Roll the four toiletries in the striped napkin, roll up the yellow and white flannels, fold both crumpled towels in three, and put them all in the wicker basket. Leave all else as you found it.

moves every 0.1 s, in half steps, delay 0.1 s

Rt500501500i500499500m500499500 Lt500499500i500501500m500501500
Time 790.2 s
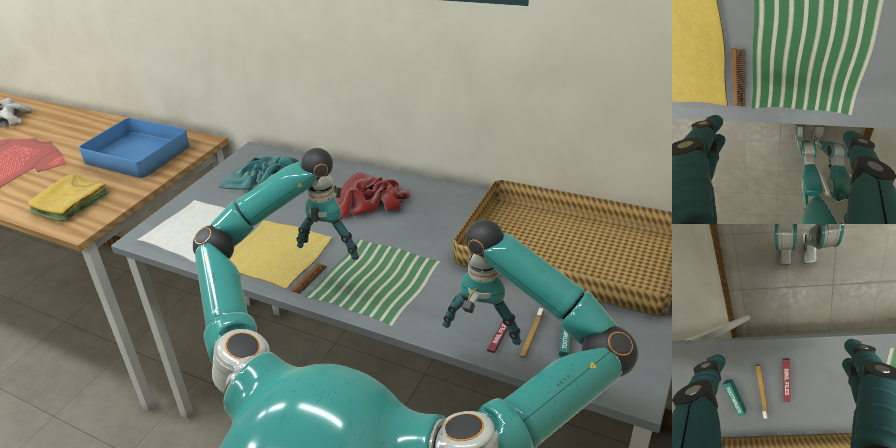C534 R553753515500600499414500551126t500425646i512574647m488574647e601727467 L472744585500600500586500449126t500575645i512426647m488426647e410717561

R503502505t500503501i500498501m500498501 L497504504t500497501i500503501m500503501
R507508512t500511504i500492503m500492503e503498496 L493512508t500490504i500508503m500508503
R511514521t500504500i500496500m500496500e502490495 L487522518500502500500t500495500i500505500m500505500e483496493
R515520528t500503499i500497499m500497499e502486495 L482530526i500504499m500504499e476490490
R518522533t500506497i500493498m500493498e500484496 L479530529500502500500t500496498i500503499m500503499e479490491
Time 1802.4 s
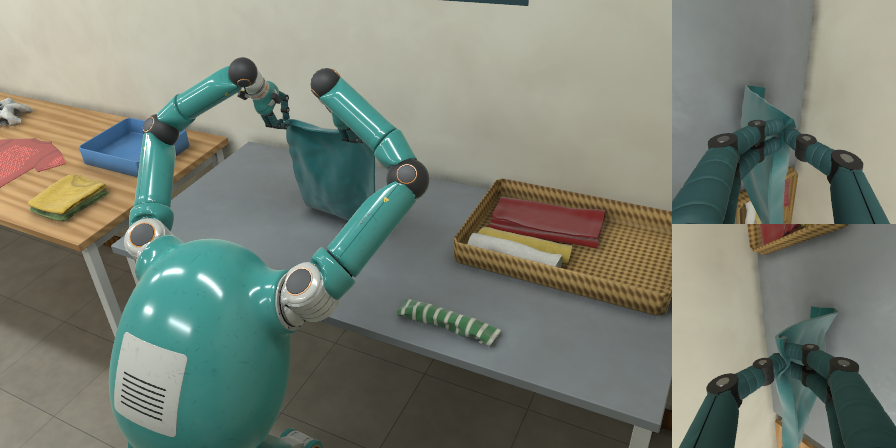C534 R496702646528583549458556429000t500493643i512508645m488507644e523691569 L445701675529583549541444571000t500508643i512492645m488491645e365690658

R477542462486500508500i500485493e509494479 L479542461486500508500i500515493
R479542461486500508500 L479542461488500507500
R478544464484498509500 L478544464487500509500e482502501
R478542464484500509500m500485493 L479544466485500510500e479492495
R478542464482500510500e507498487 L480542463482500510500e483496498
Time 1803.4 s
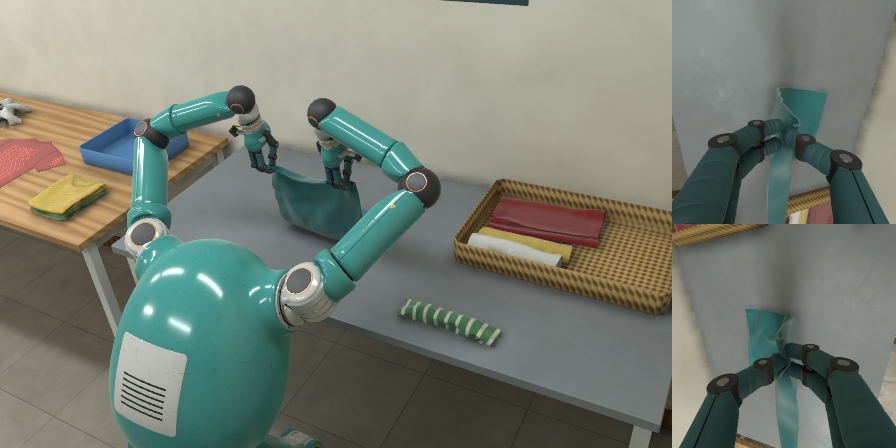C534 R484725626513597523451526417000t500494643i512508645m488507645e528693563 L433725654513597522549474583000t500507643i512491645m488491645e358694660

R480542463481500510500 L478542464482500510500
R479544466481500510500 L478544464482500510500
R479542466481500510500 L480544463481500510500t500483490i500508496m500517492
R478544464483500511500 L481544465481500510500
R478544464483500511500 L481544465482500510500
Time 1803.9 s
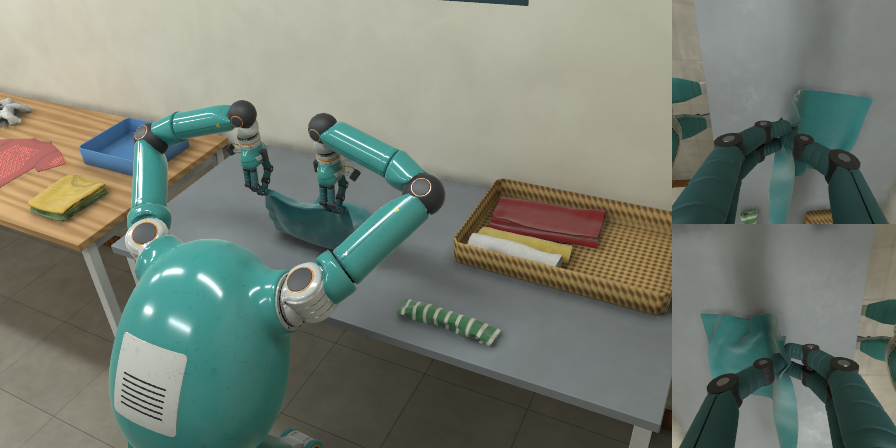C534 R478737615503600506449507414000t500494643i512508645m488508645e530698563 L427736644504600506550493586000t500505642i512499642m488491645e356698662

R480544463481498510500e508514498 L480544463482500510500
R478544464481498510500 L478544464481500510500m500518492
R479540466482500510500 L479542466483500511500
R485534472486500508500 L485534472487500509500
R489524479489500506500 L489524479489500506500
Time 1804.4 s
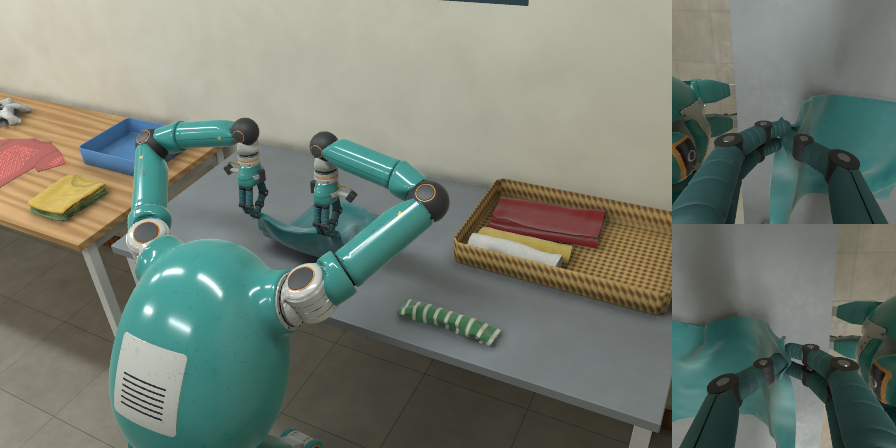C534 R472748606495599490450489414000t500494643i512508645m488508645e532703563 L422747635494599491550510586000t500505642i512499642m488491645e356703664

R494512489 L494512489493500504500
R498504496 L498504496
R500500500499500503500
hold
R500500500500500500500 Li500508496
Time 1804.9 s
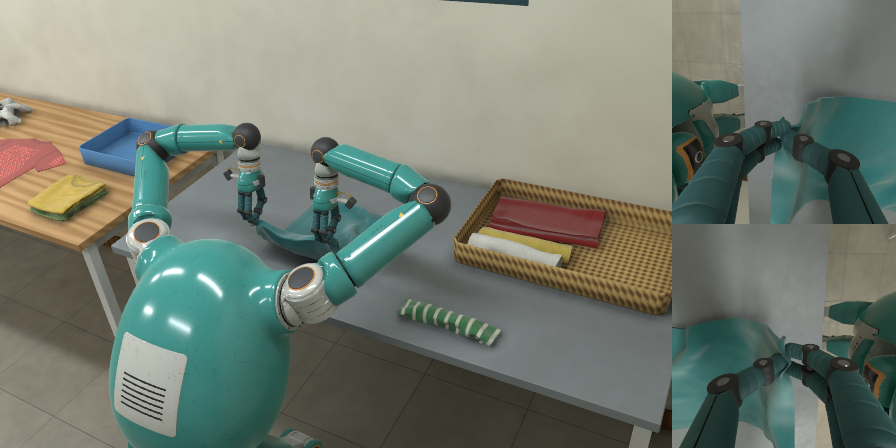C534 R471749604492599488450485414000t500494642i512508645m488508645e533704563 L421749633493599488550514586000t500505642i512499642m488491645e356704664

R500500500
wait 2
Lt500483490
hold
R500498500 L500498500
R500490500502500499500 L500490500502500499500
R500480500504500498500 L500480500504500498500
R500470500507500496500 L499468498507500496500
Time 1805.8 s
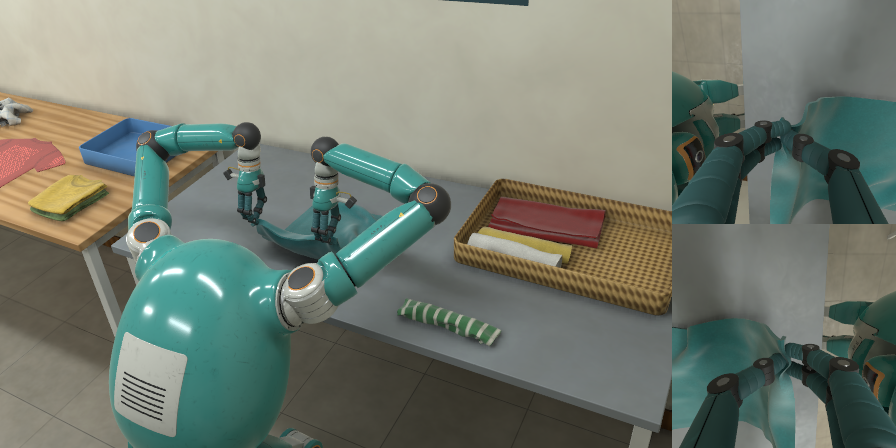C534 R471748604493599489450487414000t500494642i512508645m488508645e532703563 L421748633493599489550513586000t500505642i512499642m488491645e356703664

R500464500507500496500 L499462498506500494500
R497460499507500496500 L500460500506500494500
R498460501506500494500e490474494 L500460500507502496500e496474488
R500460500508500493500 L500460500507502496500
R500460500509500495500 L500458500509500495500
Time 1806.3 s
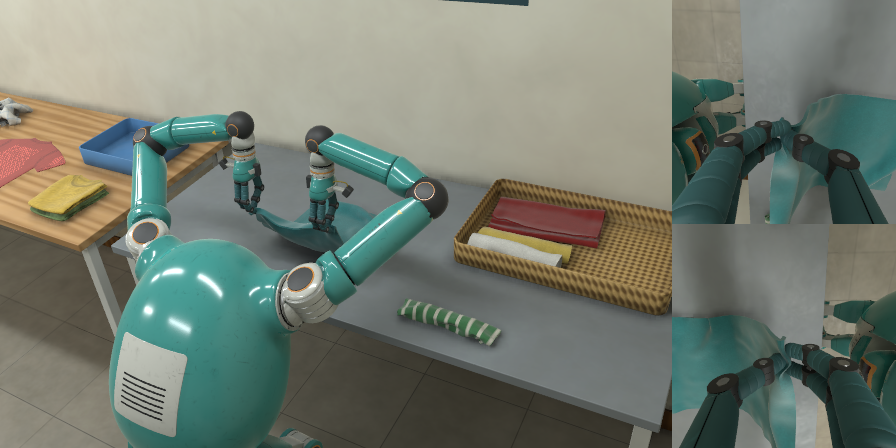C534 R471738605498600495450495414000t500494643i512508645m488508645e530697562 L421738633497600495551506586000t500505642i512499642m488491645e355697661

R501462502507500496500 L501460502509500495500
R502462504509500495500 L502460504509500495500
R501460506511500494500 L502460504511500494500
R502460504511500492500 L502460504512500493500
R502462504511500492500e489476492 L503462505512500493500
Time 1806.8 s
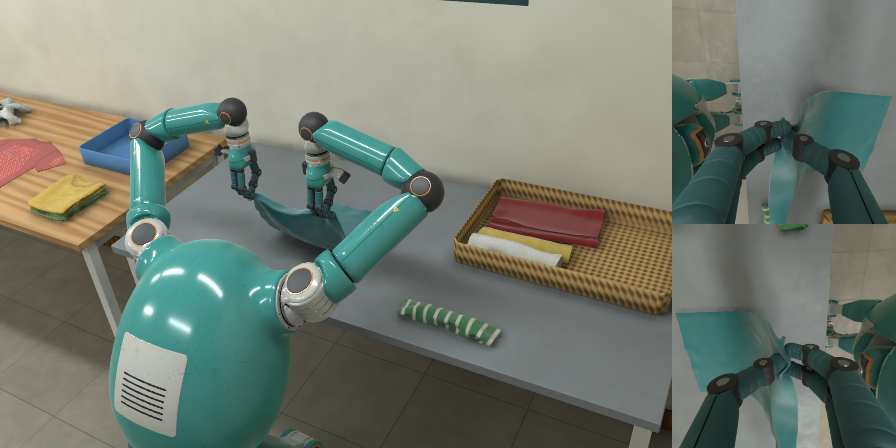C534 R472727606502600504450505414000t500494643i512508645m488508645e528692561 L422727634503600504551495586000t500505642i512499642m488491645e355693659

R503462505512500493500e490476490 L503462505512500493500
R504462507512500493500 L503460505512500493500
R504462507512500493500 L504460507512500493500
R504462507512500493500 L504462507512500493500
R503462505512500493500i500484493 L503464505511500494500
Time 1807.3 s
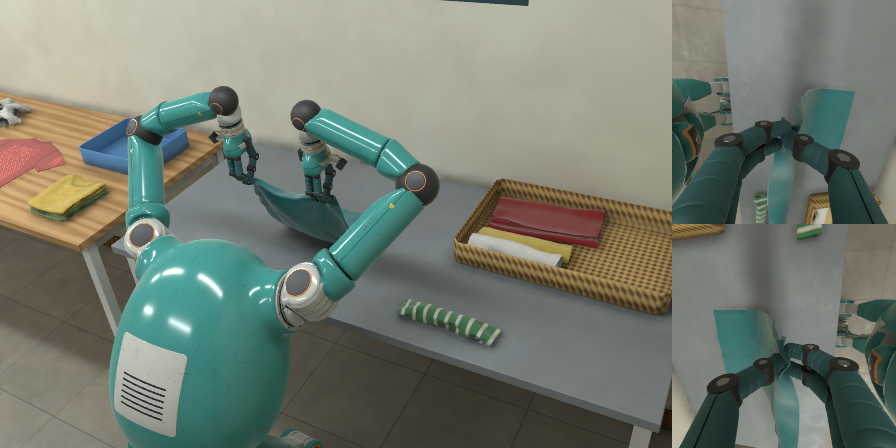C534 R473717608509598515450518415000t500494643i512508645m488508645e525687559 L423716636509598515550483585000t500505642i512499642m488491645e355688656

R502470504508500493500 L502470504509500495500
R502480504504500495500 L504480503507500496500
R501492502504500498500
L501498502
R500500500
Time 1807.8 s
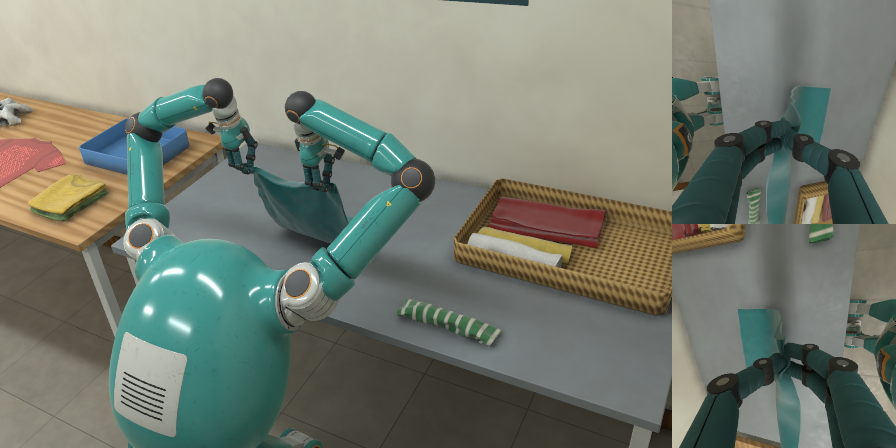C534 R474711609513597521451524416000t500493643i512508645m488507645e524685559 L424711637512597521549476584000t500505642i512499642m488491645e356686655

hold
hold
R498510496496500502500 L497510495498500501500
R495522491493500504500 L494524489495500503500
R492536486489500506500 L492536486489500506500
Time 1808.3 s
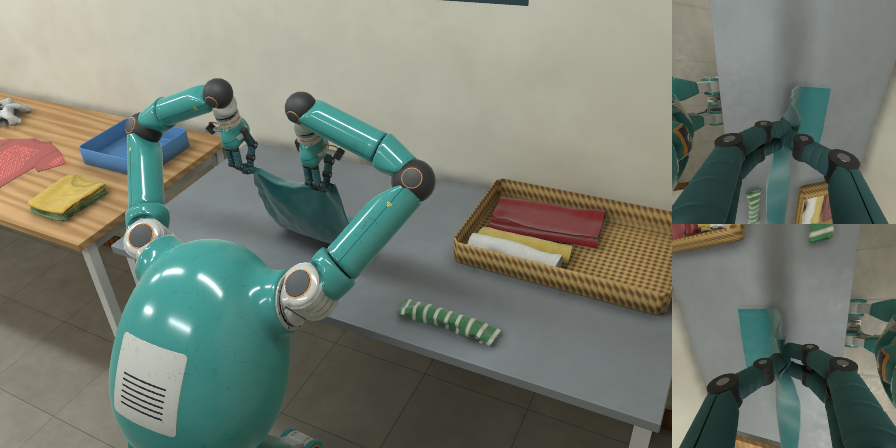C534 R473713608512597519451523416000t500493643i512508645m488507645e525686559 L423712636512597520549477584000t500505642i512499642m488491645e355687655

R490546482489500508500e512514496 L490546482486500508500
R490550481487500509500e513516495 L490550481486500508500
R489550479486498508500e512518501 L490552481486500508500
R488552482486498508500e512522505 L488552482486498508500
R489552483484500509500e514522504 L490552482484498509500
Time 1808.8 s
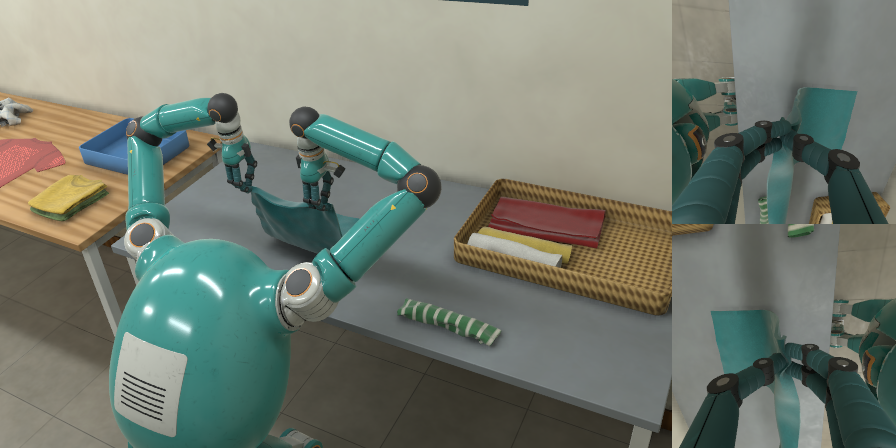C534 R470725603505600508450510414000t500494643i512508645m488507645e528691559 L420725631505600508550490586000t500505642i512499642m488491645e354692658

R491552484483500511500 L491552484482500510500
R492554486482500512500 L492554486481502510500
R494554489481500510500 L494556489481500510500e497524511
R493554492481500510500i500484492m500484492 L495556491481500510500
R498552496481500510500t500518490 L498554496481500510500
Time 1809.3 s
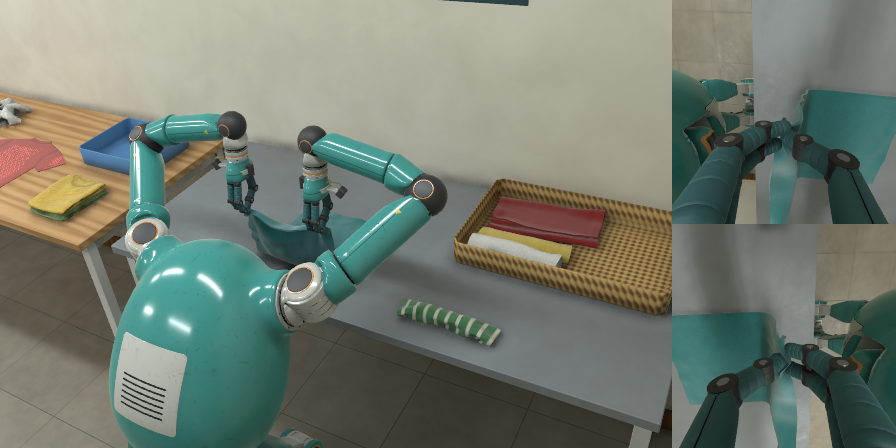C534 R468740599495600492450491414000t500494643i512508645m488508645e531699562 L418739627496600492550509586000t500505642i512499642m488491645e353699662

R503550505481500510500 L503550505481500510500
R510542518483500511500e507528512 L510542518484500509500
R515532528489500508500 L516532525488500507500
R519524531491500505500 L519524531489500506500
R520522532491500505500 L519522535491500505500
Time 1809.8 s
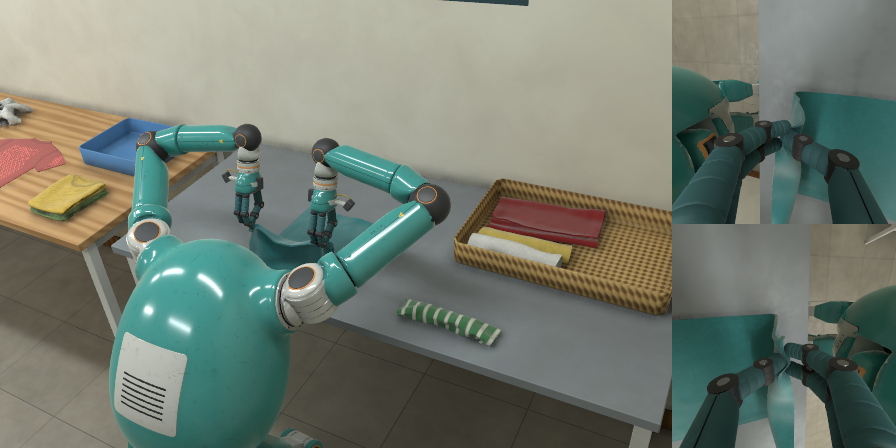C534 R470751602487596477452474416000t500494643i512508645m488508645e533706565 L420751630487596477548526583000t500505642i512499642m488491646e357707665

R519522535491500505500 L519524535491500505500
R518524533491500505500 L517526532491500505500
R517526532491500505500 L519526531491500505500
R518528529491500505500 L518528529492500507500
R518530529491500505500e495516516 L516530530492500507500
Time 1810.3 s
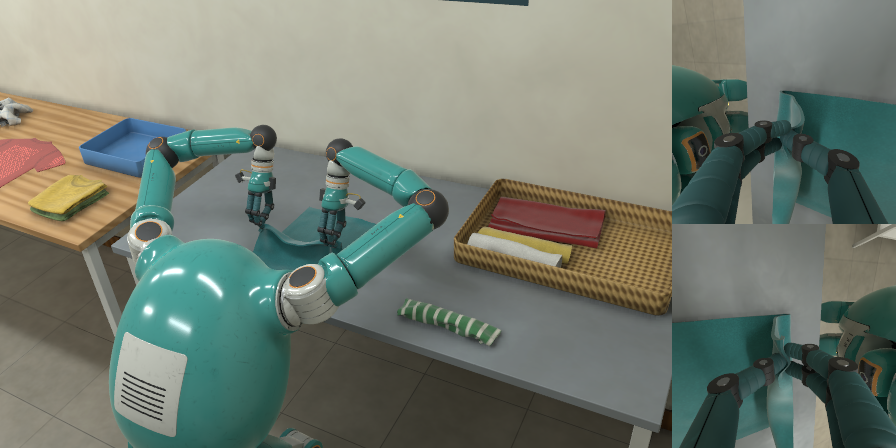C534 R474758611482593469453464419000t500494643i512508645m488508645e532713571 L425757639483593468547536581000t500505642i512499642m488491646e362713667

R516530530492500507500 L516530530493500504500
R515528528492500507500 L515530528493500504500
R513530525491500505500 L513530525491500505500
R512530523491500505500 L511530521491500505500
R511530521491500505500 L512530518491500505500
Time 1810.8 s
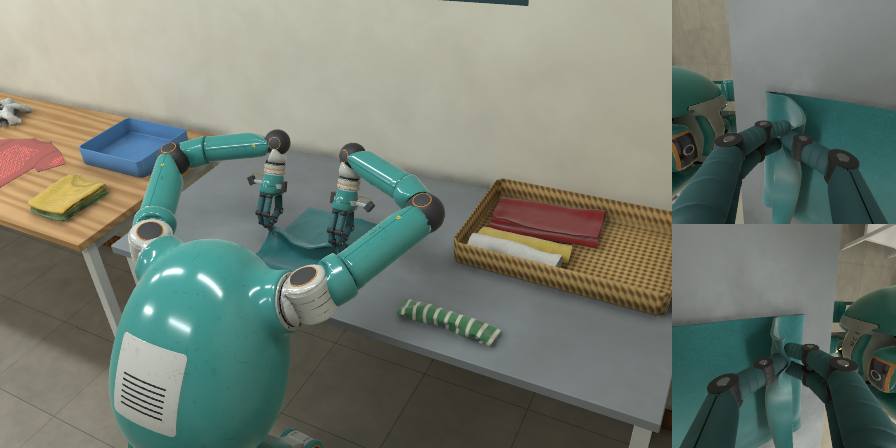C534 R478766618477589461455455423000t500494643i512508645m488508645e530719576 L429765646478589461545545577000t500504642i512499642m488491646e367719669

R510530518493500504500 L511530517491500505500
R510530515491500505500 L511530517491500505500
R510530515491500505500 L509530516491500505500
R509528516493500504500 L508528514493502504500
R507526512495500503500 L507526512495500503500
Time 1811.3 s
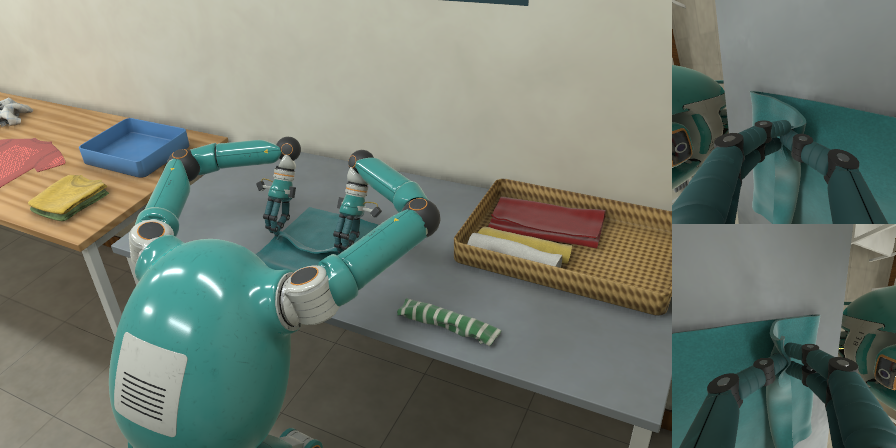C534 R481774622473584454457446427000t500494643i512508645m488508645e528725581 L431773650474584453543554573000t500504642i512499642m488491646e373725669

R505524509495500503500 L505524509496500505500
R504520507496500502500e495510507 L504520507
R503514505498500501500e495502507 L503514505498500501500
L501508502
hold
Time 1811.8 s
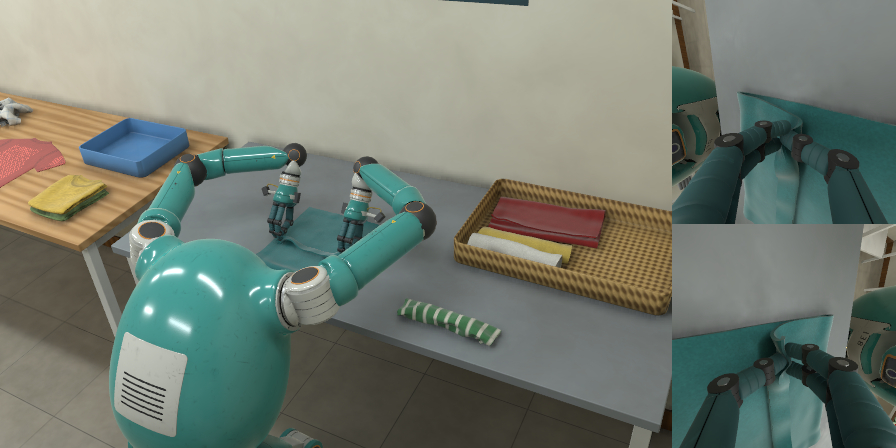C534 R482779624471582451459443429000t500494643i512508645m488508645e527727582 L433778652472582450541557571000t500504642i512499642m488491646e375728669

R500500500
hold
Li500509496
hold
hold
R500500500498500501500 Lm500519491
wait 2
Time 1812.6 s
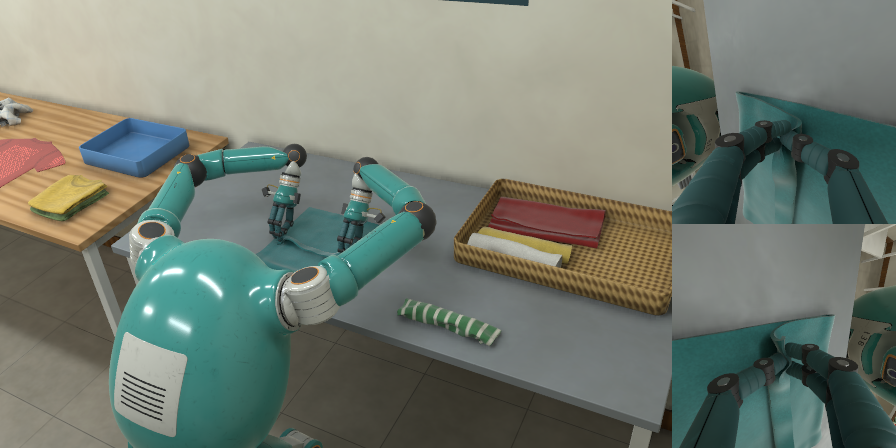C534 R482779624471582450459442429000t500494643i512508645m488508645e527727583 L432779652472582451541557571000t500504642i512499642m488491646e375728669

hold
hold
hold
L500500500498500501500
hold
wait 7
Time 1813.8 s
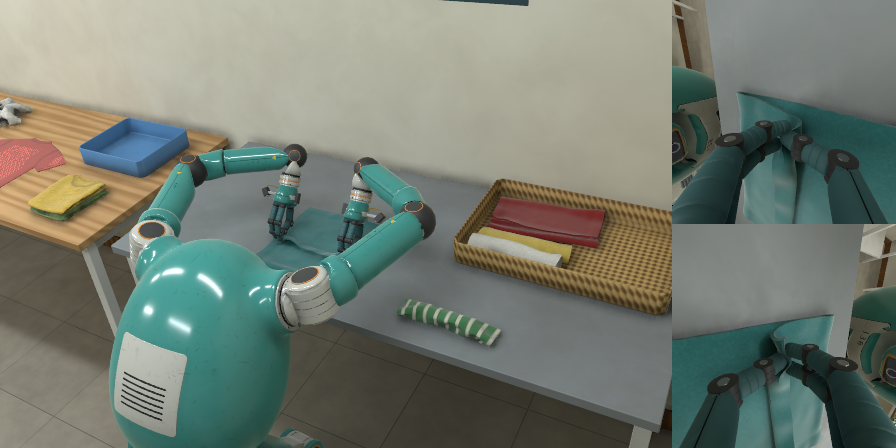C534 R482779624471582450459442429000t500494643i512508645m488508645e527727583 L432779652472582450541558571000t500504642i512499642m488491646e375728669

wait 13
R499490498502500499500 L499490498502500499500
R497480495504500498500 L497480495504500498500
R495468491505500497500 L493468492505500497500
R493462488505498497500 L493460490507500496500
R494458485507498496500 L492456489507500496500e486464499
R493456483507500496500 L491456487507500496500
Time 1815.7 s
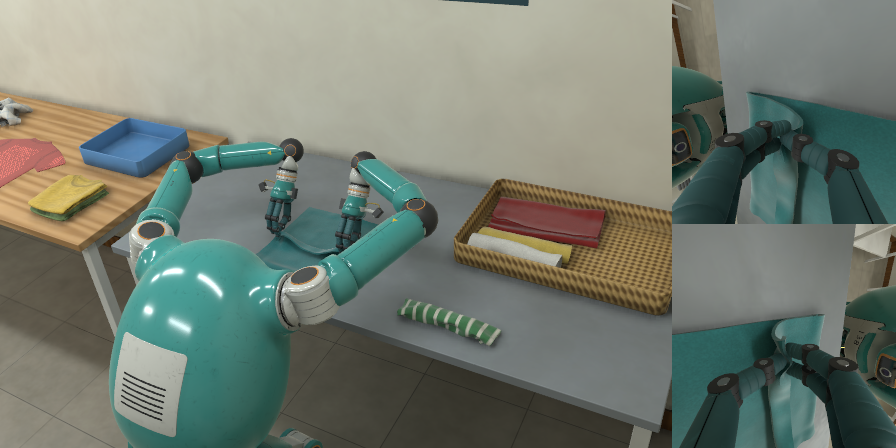C534 R481772622473584453458446427000t500494643i512508645m488508645e528723580 L431771650474585454543553573000t500504642i512499642m488491646e372722669

R490458481507500496500t500518490e507468480 L488458482507502496500
R487462475509500495500 L485460476509500495500
R484464470511500494500 L484462470511500494500
R482464467511500494500 L483464468511500494500
R482464467511500494500 L482466467511500494500
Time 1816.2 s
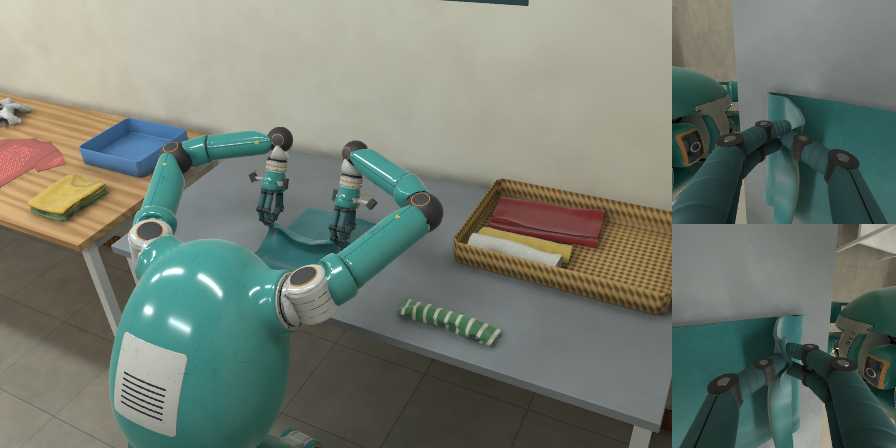C534 R478761616477589461455455422000t500494643i512508645m488508645e531715573 L428760645478590462545545577000t500504642i512499642m488491646e365714668

R480466468509500495500 L482464467511500494500
R480468468509500495500 L480466468509500495500t500483490
R479470466511500494500 L480470468509500495500
R480480463509500495500e504474478 L481480465509500495500
R480488463505500497500 L480488463507500496500
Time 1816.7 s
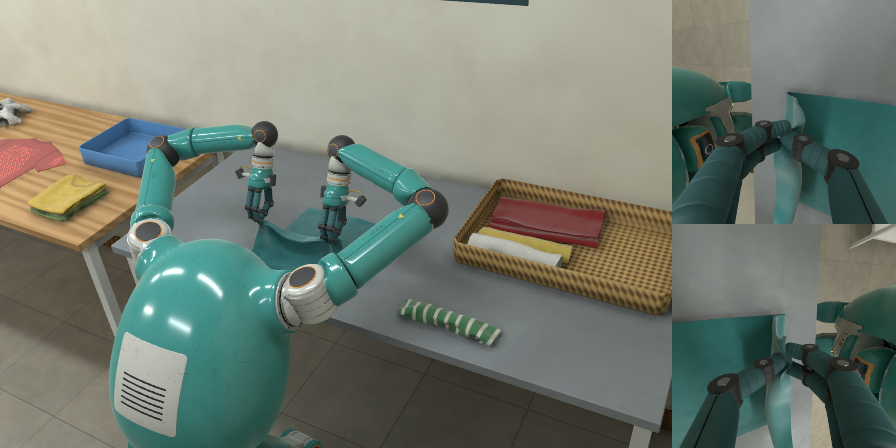C534 R473753607482594471453466418000t500494643i512508645m488508645e532708567 L422752636482594470547534581000t500504642i512499642m488491646e359708666

R481494465504500495500 L480492463504500495500
R479496466505500497500 L479496466504500495500
R480498468505500497500 L480498468505500497500
R486500474504500498500 L486498474
R499504498498500501500 L499504498498500501500
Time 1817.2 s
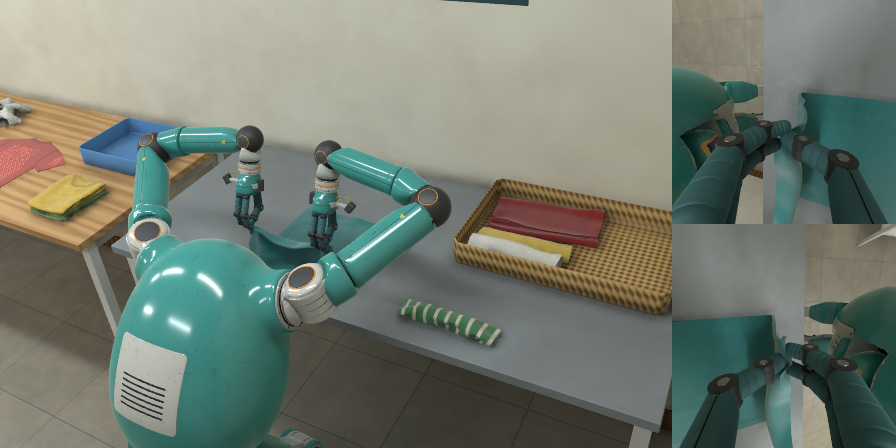C534 R467751598486596476452472417000t500494643i512508645m488508645e533706564 L417751627486596476548528583000t500504642i512499642m488491646e355706665

R512508523493500504500 L512510523493500504500
R519512535491500505500e498510513 L519512535491500505500
R522512536491500505500 L522512536491500505500
R521512534491500505500 L521512534491500505500
R521514534491500505500 L520516537491500505500
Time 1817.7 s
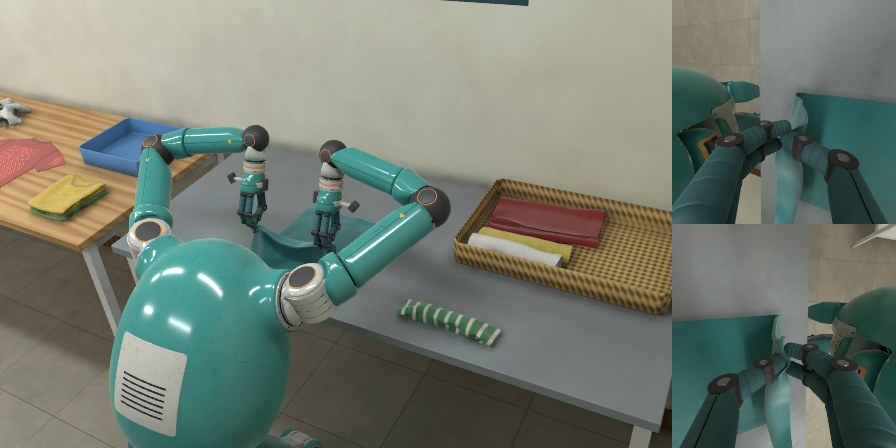C534 R471754604482594470453465419000t500494643i512508645m488508645e533709568 L421753633483594469547535581000t500504642i512499642m488491646e359710666

R520520537493500504500 L520520537493500504500
R520522537493500504500 L519522535494500506500
R519524535491500505500 L521524534492500507500
R521524534492500507500 L521526534491500505500
R520524532492500507500 L518526533491500505500e524514503
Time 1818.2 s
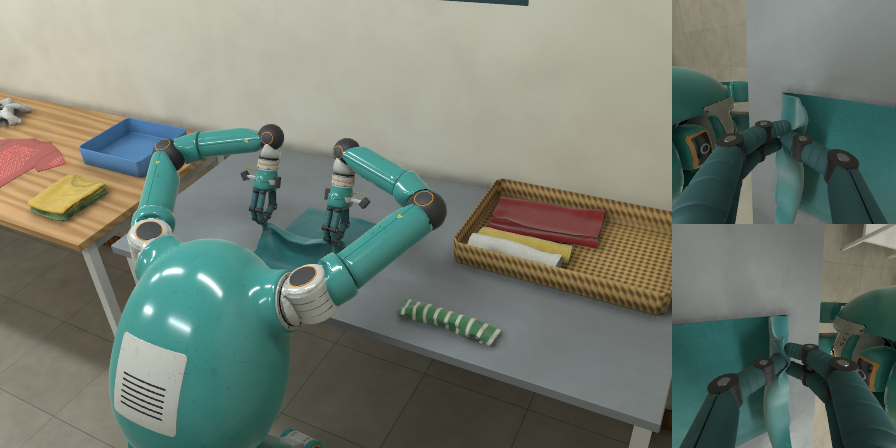C534 R476759613478590462455456422000t500494643i512508645m488508645e531715574 L426759642478590462545544578000t500504642i512499642m488491646e365715668

R518526529491500505500e490512519 L516526530491500505500
R514528526493500504500e490512519 L515526524493500504500
R512528523493500504500 L511528521493500504500
R511530521493500504500 L511530521493500504500e521510500
R512530518493500504500 L510532519493500504500e520502498
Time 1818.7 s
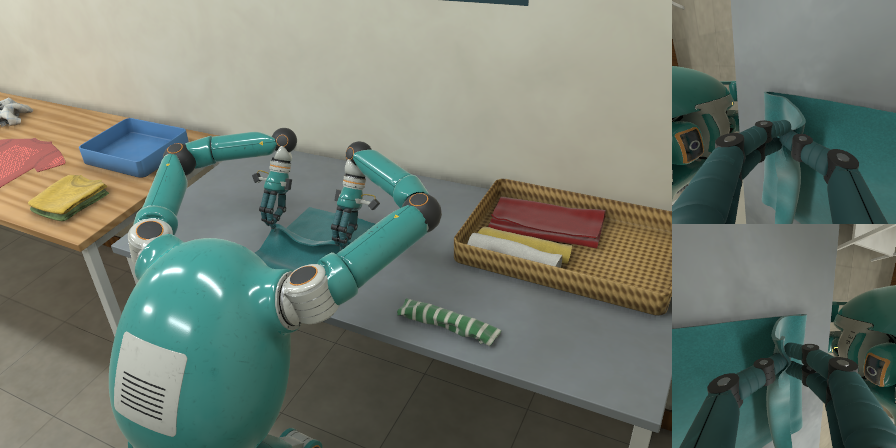C534 R481767620474585455457448426000t500494643i512508645m488508645e528720579 L430766649474585455543552574000t500504642i512499642m488491646e371719668

R510528518493500504500 L510528518495500503500
R510526518495500503500 L510526518495500503500
R509528516495500503500 L509528516496500505500
R508526511496500502500 L507526512495500503500
R506526511496500502500 L506524511496500502500
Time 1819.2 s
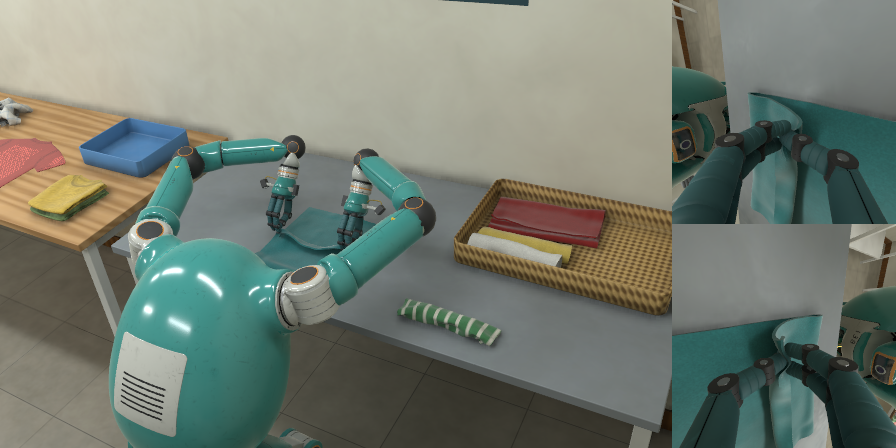C534 R483774625471582450459442429000t500494643i512508645m488508646e526726583 L433773654471582450541558571000t500504642i512499642m488491646e376723668

R506524511496500502500 L506524511496500502500
R505520509496500502500 L505520509
R504514507 L504514507498500501500
L502506504
R500502500i500483492
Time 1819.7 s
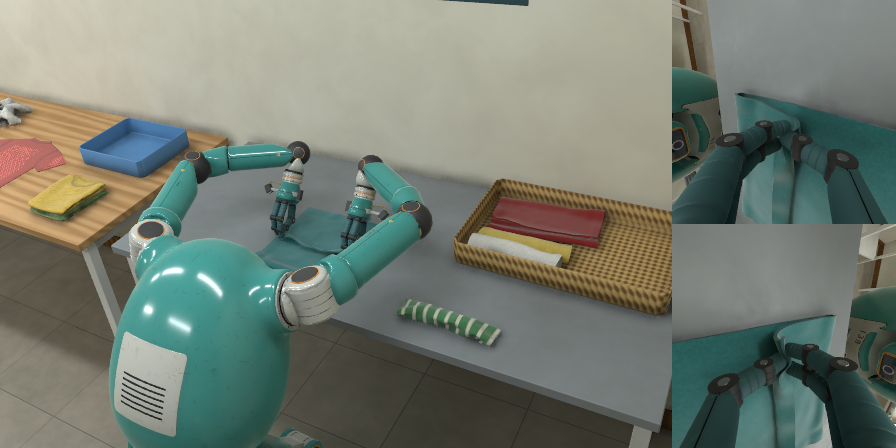C534 R484779627470580448460440431000t500494643i512508645m488508646e525729585 L434778656470580448540560569000t500504642i512499642m488491646e379726668

hold
R500500500498500501500
Rm500483492
hold
hold
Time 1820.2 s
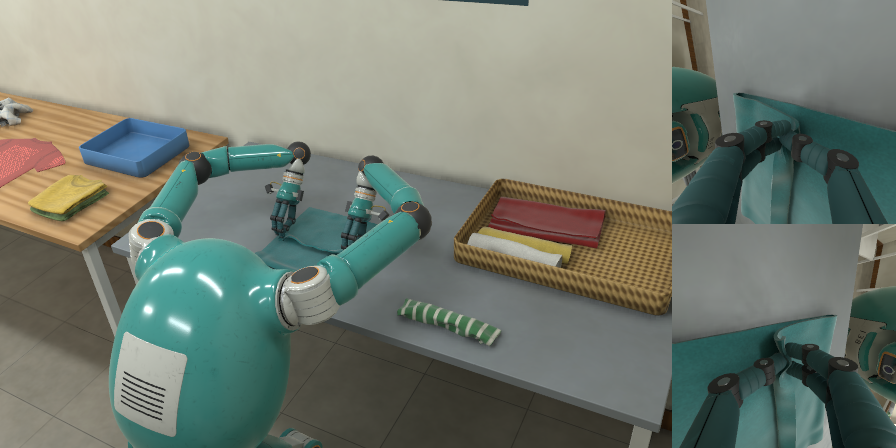C534 R484779627469579447460439431000t500494643i512508646m488508646e524729585 L434778656470580448540560569000t500504642i512499642m488491646e379726668

R497492495502500499500 L497492495
R494482489505500497500 L494484489504500498500
R491470484507500496500e513470482 L491472484507500496500
R490464481509500495500 L490464481509500495500
R487460480509500495500 L489460479509500495500
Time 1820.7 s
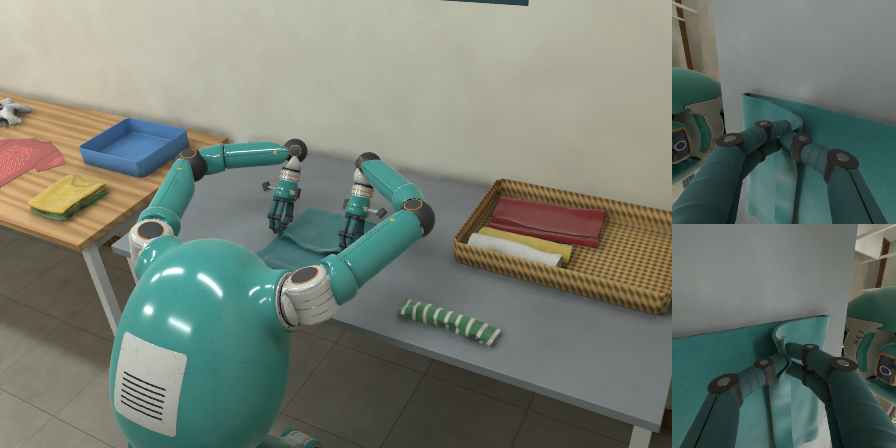C534 R483774624472583451458444428000t500494643i512508646m488508646e527724582 L432773653472583452542556572000t500504642i512499642m488491646e375722668

R487458480509500495500 L490460478509500495500
R487462475509500495500 L489462476509500495500
R485464472511500494500 L486462474509500495500
R483466468511500494500 L483464468509500495500
R479468466511500494500 L479468466511500494500i500510495
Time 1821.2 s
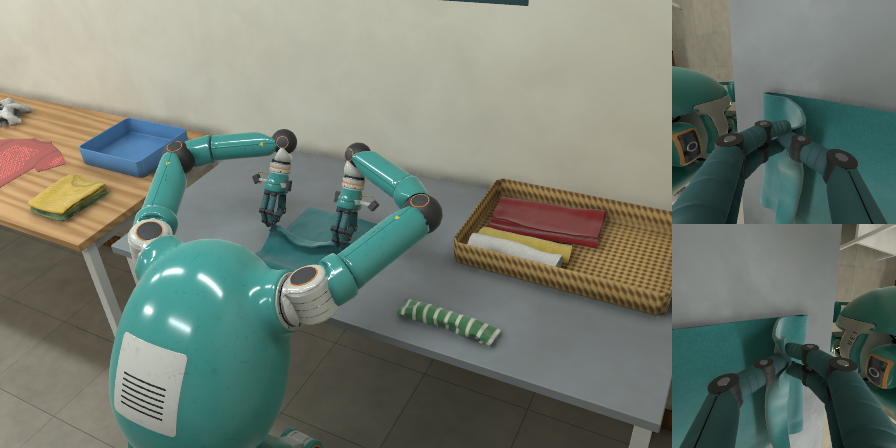C534 R479764617476588460456453423000t500494643i512508646m488508646e530717575 L429763646476588459544547576000t500502641i512498643m488498643e368715668

R478468464511500494500 L480470463510500493500m500511495
R480470463511500494500e507472476 L481470465510500493500t500506505i500496504m500496504
R488482477e503478485 L489482479507500496500t500504505i500498504m500498504e483478493
L496494493i500498503m500498502
R501500502 Lt500494497i500505498m500506497
